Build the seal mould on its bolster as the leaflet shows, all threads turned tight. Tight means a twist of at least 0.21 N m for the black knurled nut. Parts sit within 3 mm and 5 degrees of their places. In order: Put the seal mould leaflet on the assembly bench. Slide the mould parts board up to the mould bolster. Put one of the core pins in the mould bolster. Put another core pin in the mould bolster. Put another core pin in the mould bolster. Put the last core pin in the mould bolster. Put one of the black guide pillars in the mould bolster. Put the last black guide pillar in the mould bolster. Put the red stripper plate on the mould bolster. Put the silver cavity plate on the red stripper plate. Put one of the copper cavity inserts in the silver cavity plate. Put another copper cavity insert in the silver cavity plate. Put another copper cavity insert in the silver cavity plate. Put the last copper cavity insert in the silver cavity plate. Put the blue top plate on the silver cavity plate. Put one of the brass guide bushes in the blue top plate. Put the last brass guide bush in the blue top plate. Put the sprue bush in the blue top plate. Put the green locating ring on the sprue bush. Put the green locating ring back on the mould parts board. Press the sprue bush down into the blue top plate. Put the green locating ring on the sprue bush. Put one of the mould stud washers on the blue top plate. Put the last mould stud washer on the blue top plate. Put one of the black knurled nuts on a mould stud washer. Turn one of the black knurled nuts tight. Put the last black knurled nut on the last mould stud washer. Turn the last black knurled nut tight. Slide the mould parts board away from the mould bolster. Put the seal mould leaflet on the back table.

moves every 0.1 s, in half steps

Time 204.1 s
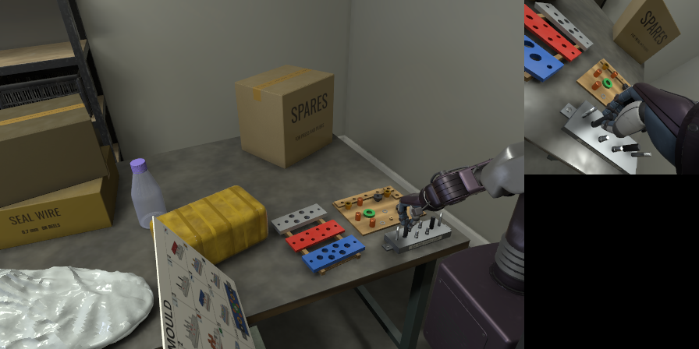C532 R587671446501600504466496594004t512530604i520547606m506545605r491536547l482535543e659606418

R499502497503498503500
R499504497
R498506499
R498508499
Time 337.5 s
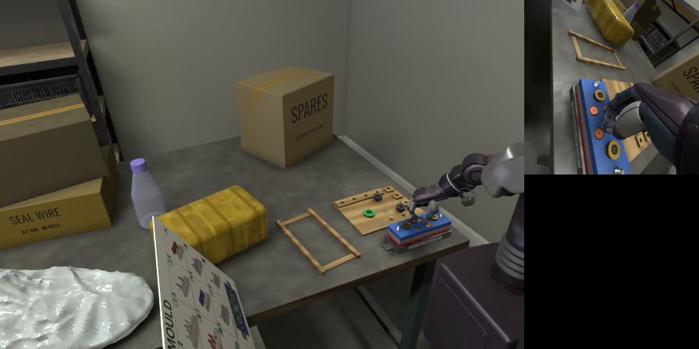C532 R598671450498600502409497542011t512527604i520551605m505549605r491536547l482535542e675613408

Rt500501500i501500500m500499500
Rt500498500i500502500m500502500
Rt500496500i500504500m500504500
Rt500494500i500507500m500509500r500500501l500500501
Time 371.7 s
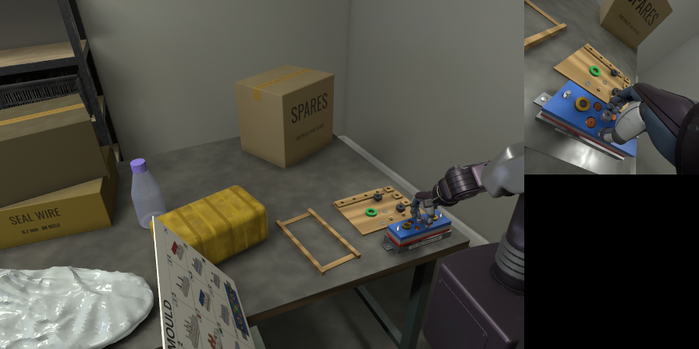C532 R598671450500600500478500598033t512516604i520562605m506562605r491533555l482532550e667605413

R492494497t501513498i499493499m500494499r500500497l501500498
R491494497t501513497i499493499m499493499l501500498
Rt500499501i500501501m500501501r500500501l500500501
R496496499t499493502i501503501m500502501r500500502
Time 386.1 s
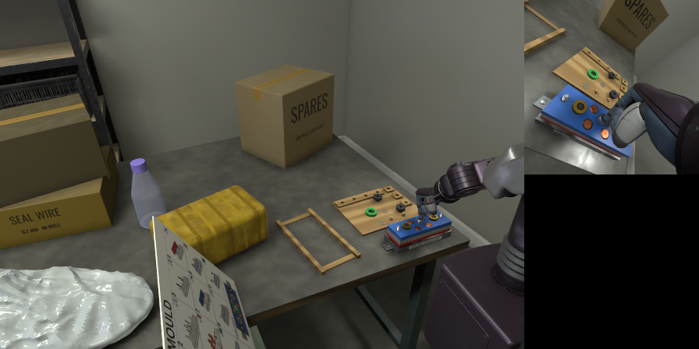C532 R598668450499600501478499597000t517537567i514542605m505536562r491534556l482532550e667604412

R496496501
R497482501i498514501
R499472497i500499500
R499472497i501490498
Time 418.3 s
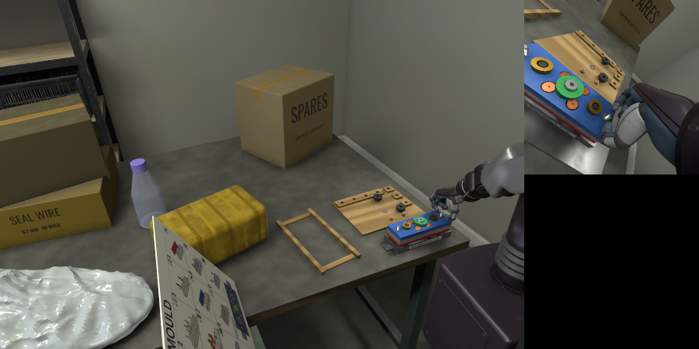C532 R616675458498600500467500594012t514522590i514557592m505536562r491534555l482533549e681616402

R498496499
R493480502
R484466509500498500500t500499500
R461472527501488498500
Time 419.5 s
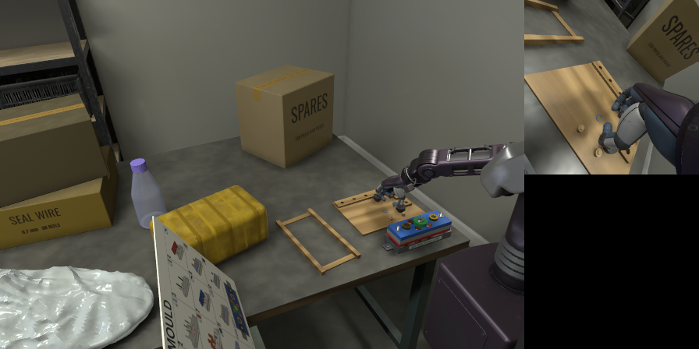C532 R586678480500600500438500578014t514521590i514558592m505536562r491534555l482533550e653615424

R486528510
R495518503
R498508499500500500500
hold
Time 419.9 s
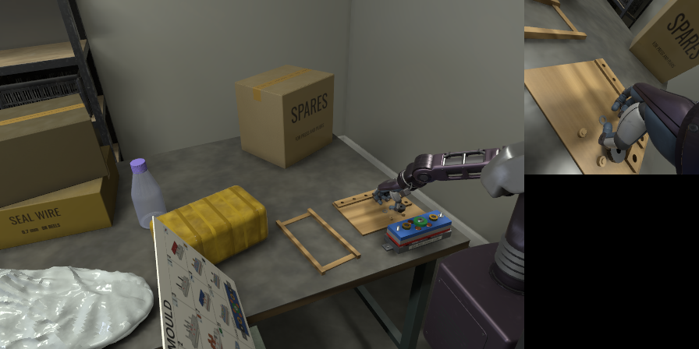C532 R584683481500600500437500577014t514521590i514558592m505536562r491534555l482533550e650618425

R499500497
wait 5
R498508499
R498518499
R498520499
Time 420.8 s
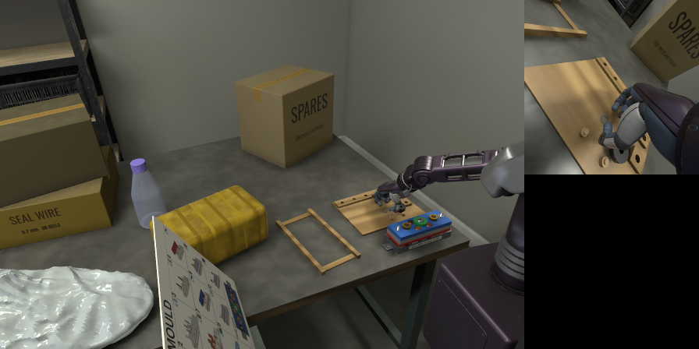C532 R584685481500600500437500577014t514521590i514558592m505536562r491534555l482533550e650619426

R499516497
hold
R499502497
hold
Rt500505500i500495500
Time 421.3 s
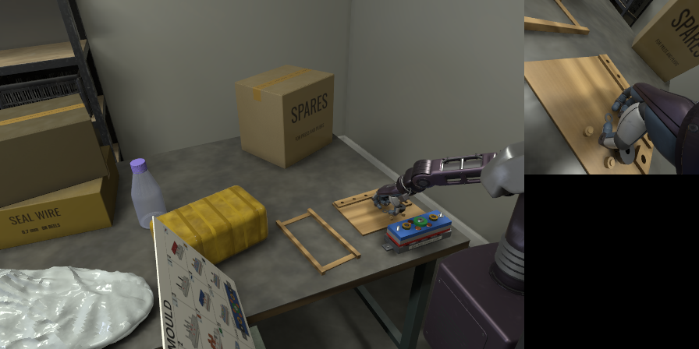C532 R584687481500600500437500577014t514521590i515558591m505536562r491534555l482533550e649621426

hold
Ri500495500
Ri501495500
Rt500501500i500495500
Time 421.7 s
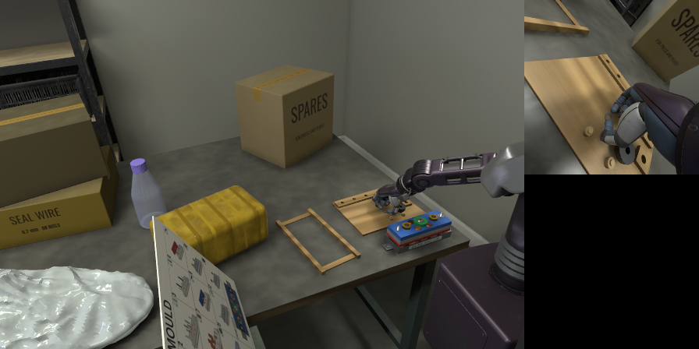C532 R584687481500600500437500577006t514526590i515552591m505536562r491534555l482533550e649621426

Rt500497500i500495500
Ri500495500
Ri500495500
Ri500496500
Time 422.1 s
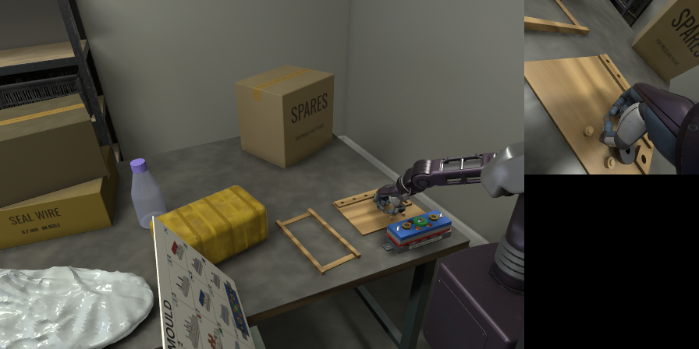C532 R584687481500600500437500577006t514523590i516546591m505536562r491534555l482533550e649621426

Rt500501500i500499500
Rt501504499i501498499m500500499r500500499
Rt501505498i501497498m500500497r500500497l501500498
hold
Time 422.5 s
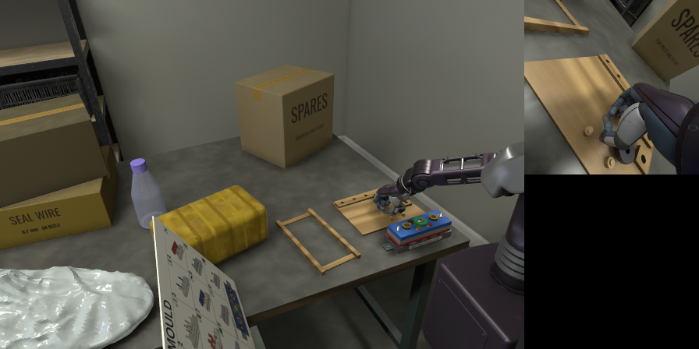C532 R584687481500600500437500577005t515524591i516546592m505537561r491534554l482533549e649621426

Rt500503498m500500497
Rm500500497r500500498l501500498
Rr500500498
hold
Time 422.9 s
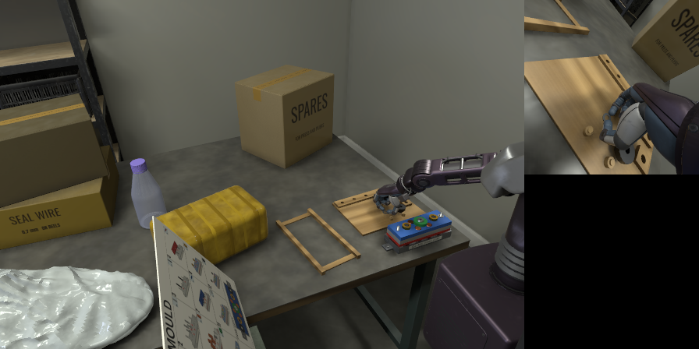C532 R584687481500600500437500577005t515525591i516547592m505537557r491534551l483533546e649621426

Rm500500498r500500498l500500498
R498492499
R499482497
R499462489m500501498r500501499l500501499e509474492
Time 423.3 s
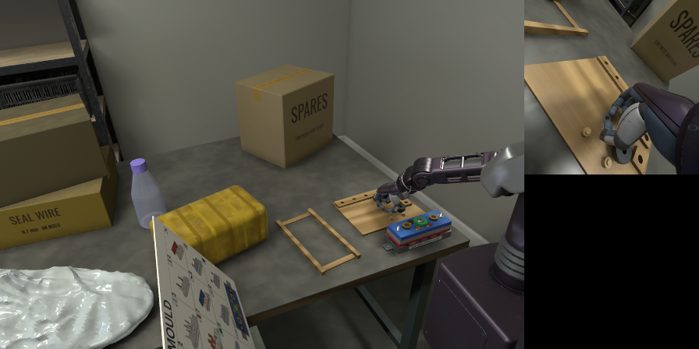C532 R584685481500600500437500577005t515525591i516547592m505537555r492534550l482533545e650620426

R497446476500502500500e515462488
R495442446500512500500e523456482
R492450417500524500500e526458479
R492462398500530500500t499502498r500501499e526466479
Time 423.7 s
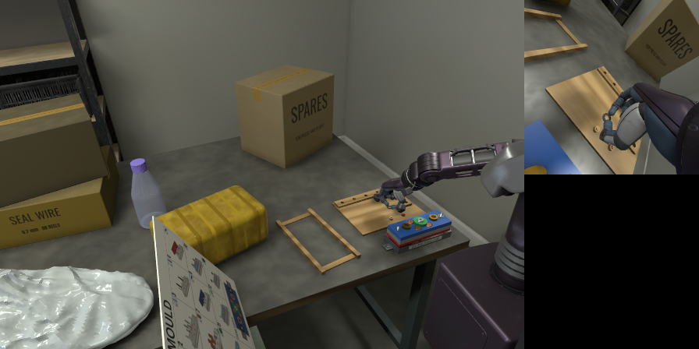C532 R583674469500600501446500584005t515525591i516547592m505538554r492535549l482534544e654611422

R490470391500532500500e516472484
R491478396500530500500e503476491
R491482406498526499500e493478496
R494492430498518499500
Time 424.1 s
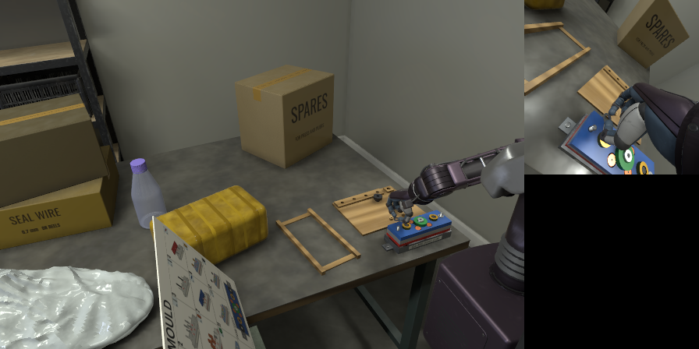C532 R581670449500600501463499593005t514525591i516547592m505538554r492535548l482534544e655606420

R496504456498510499500
R496506480
R496502492500502500500
hold
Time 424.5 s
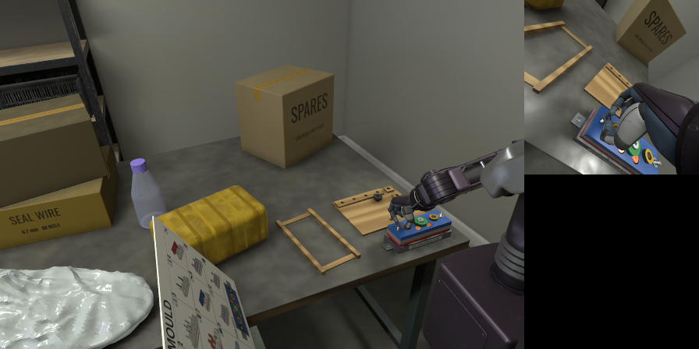C532 R581670445500600500467499594005t514525591i516547592m505538554r492535548l482534544e654606421

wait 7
R500500500
R500502500503500499500
R501502498504500499500
R501502498506500502500
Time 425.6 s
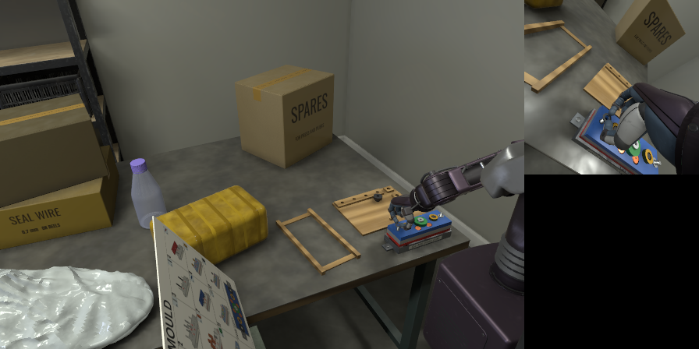C532 R581671445500600502467498594005t514525591i516547592m505538554r492535548l482534544e654606421

hold
R500502500504500501500
R500504500
R501506498502500501500
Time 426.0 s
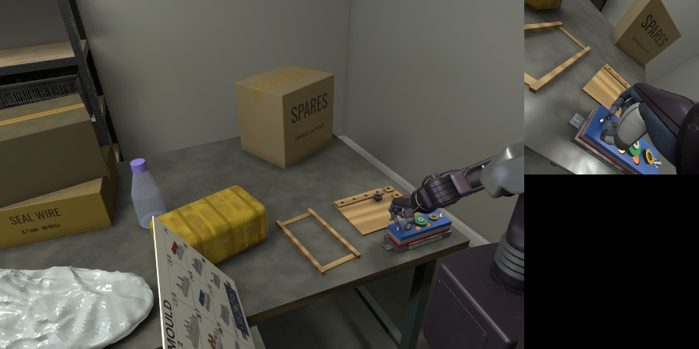C532 R581671446499600505467495594005t514525591i516547592m505538554r492535548l482534544e655607421

R499508497
R498510499
R498512499
R499514497
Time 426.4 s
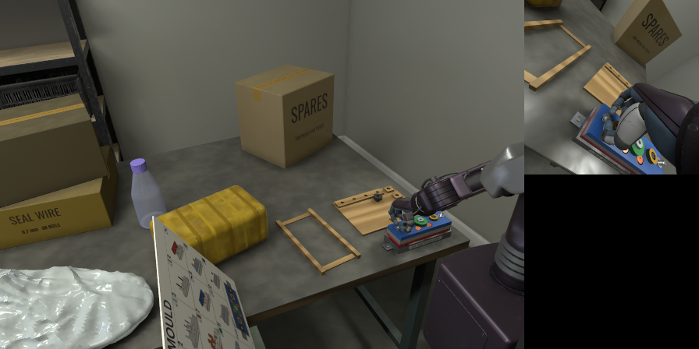C532 R582673446498600505467495594005t514525591i516547592m505538554r492535548l482534544e655609421

R499510497
hold
hold
hold
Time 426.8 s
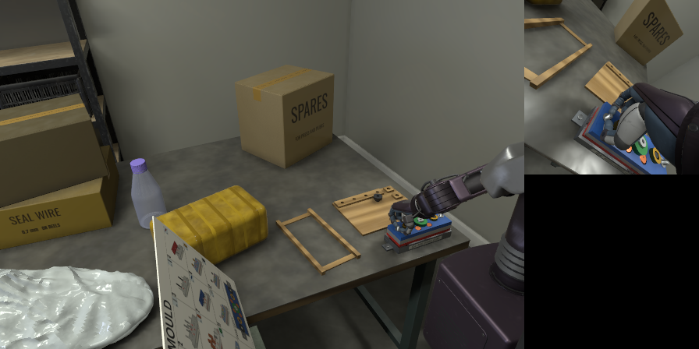C532 R582675445498600505467495594005t514525591i516547592m505538554r492535548l482534544e655610422

Rt500501499i500497498
Rt500500501i500499500
Rt500498500i500502500
Rt500495500i500505500
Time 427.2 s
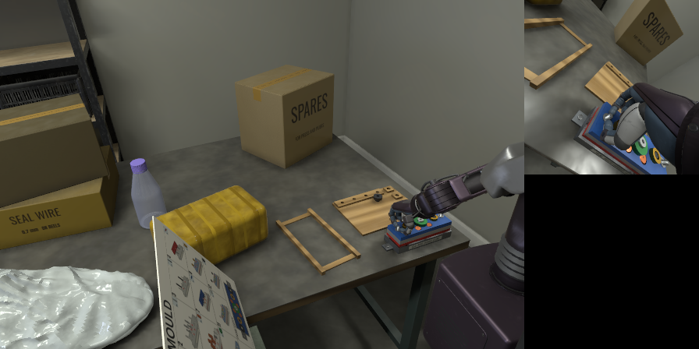C532 R582675445498600505467495594005t514525591i516547592m505538554r492535548l482534544e655610422

Rt499493500i499510500m500499502r500500501l500500501
Rt500498500m500499505r500500503l500498502
Rt500501500i499505499m500500505l500499505
Rt500503499m500500505r500500503
